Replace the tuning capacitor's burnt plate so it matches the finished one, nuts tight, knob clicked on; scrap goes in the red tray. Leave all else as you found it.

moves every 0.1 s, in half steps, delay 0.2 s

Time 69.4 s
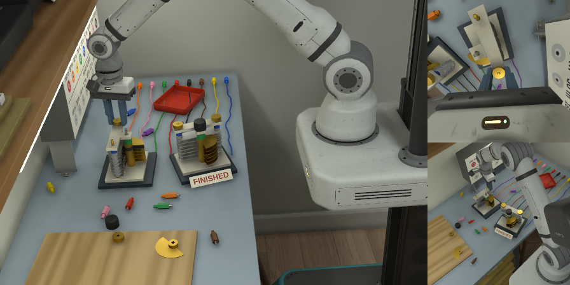C531 R425698607500600500401500513026e501586594

R500498500500392500500
R500498500500392500500
R500498500500390500500
R500498500500390500500
R500498500500392500500
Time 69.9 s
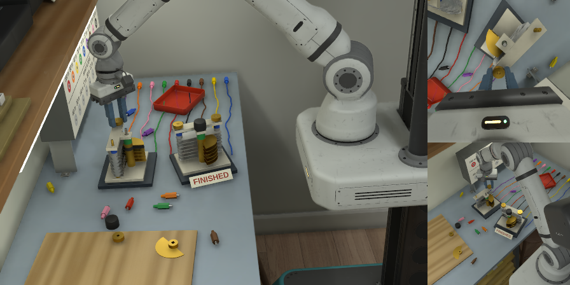C531 R425698607500600500438500422026e501586595

R500498500500392500500
R500498500500390500500
R500498500500390500500
R500498500500392500500
R501498498500392500500
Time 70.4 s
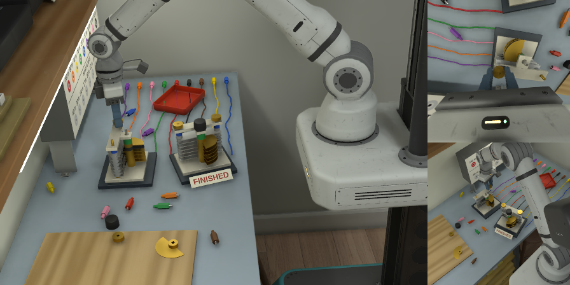C531 R425698607500600500535500406026e501586595

R501498498500392500500
R501498498500390500500
R501498498500390500500
R501498498500392500500
R501498498500392500500
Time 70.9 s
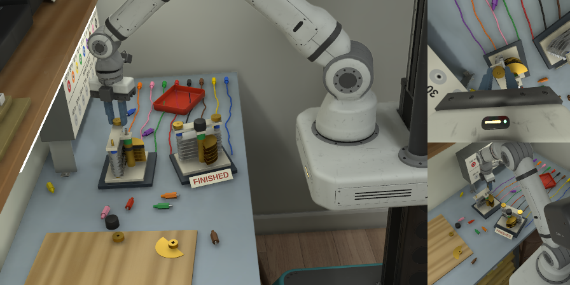C531 R425698607500600500598500482026e501586595

R501498498500390500500
R501498498500390500500
R501498498500392500500
R501498498500400500500
R501498498500436500500
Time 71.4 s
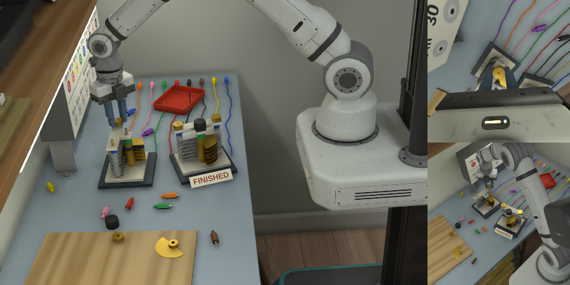C531 R425698607500600500566500575026e501586595

hold
hold
hold
R501500498500546500510
R501500498500592500507
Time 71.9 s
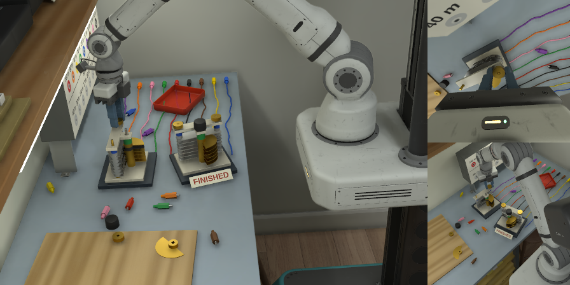C531 R425698607500600500533500594026e501586595

R501500498500608500500
R502500501500610500500
R502498501500610500500
R500498500500610500500
R500500500501608498500
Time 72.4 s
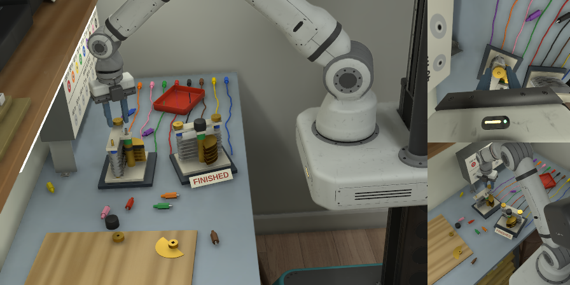C531 R425698607500600500593500537033e501586594

R500500500501608498500
R500500500500608500500
R502500501500608500500
R502500501500610500500
R500500500500610500500
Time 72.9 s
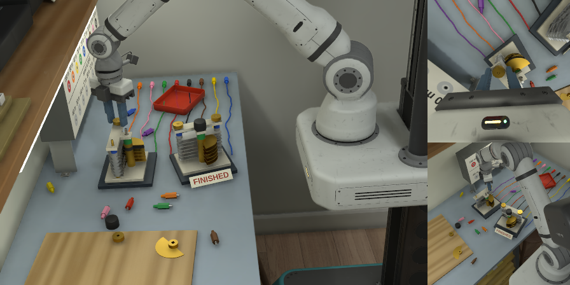C531 R425698607500600500580500440033e500586594

R500498500500608500500
R500498500500608500500
R500500500500610500500
R500500500500610500500
R500500500500608500500
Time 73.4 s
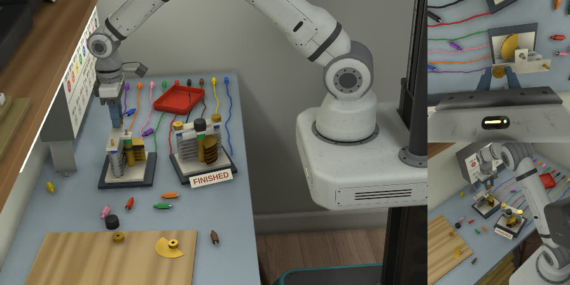C531 R425698607500600500490500401033e501586595

R500500500500608500500
R500500500500608500500
R500500500500608500500
R502498501500610500500
R502498501500610500500
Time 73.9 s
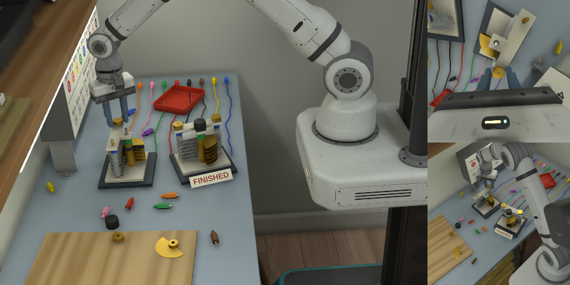C531 R425698607500600500410500457033e501586595

R500498500500608500500
R500500500500608500500
R500500500500608500500
R500500500500594500467
R500500500500518500500
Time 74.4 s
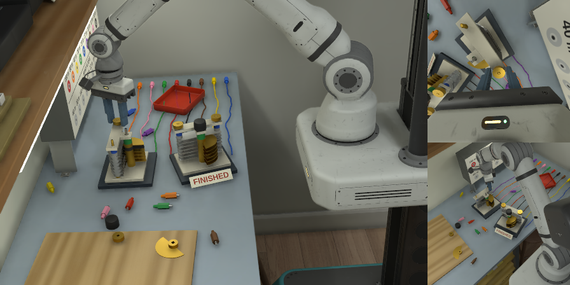C531 R425698607500600500417500555033e501586595

R500498500500436500500
R500498500500398500500
R500498500500392500500
R500498500500392500500
R500498500500390500500
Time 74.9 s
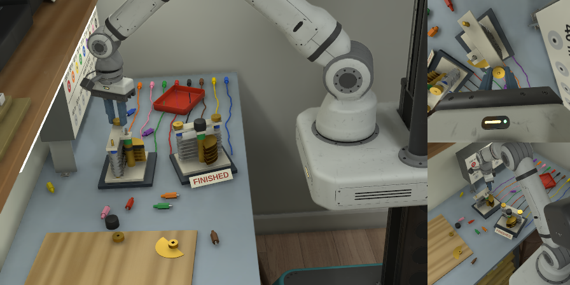C531 R425698607500600500405500533026e501586595

R500498500500390500500
R500498500500392500500
R500496500500392500500
R500496500500390500500
R501496498500390500500
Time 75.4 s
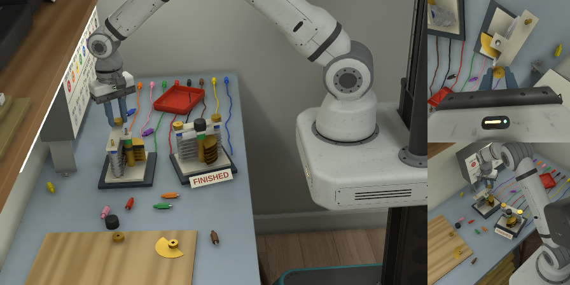C531 R425698607500600500423500436026e501586595

R501496498500392500500
R501496498498392499500
R501496498498390499500
R501496498498390499500
R501496498498392499500
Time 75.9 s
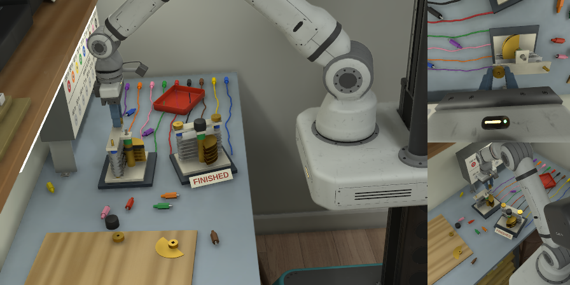C531 R425698607500600500515500401026e501586594

R501496498498392499500
R501496498498392499500
R501494498498392499500
R500494500500390500500
R500494500500390500500
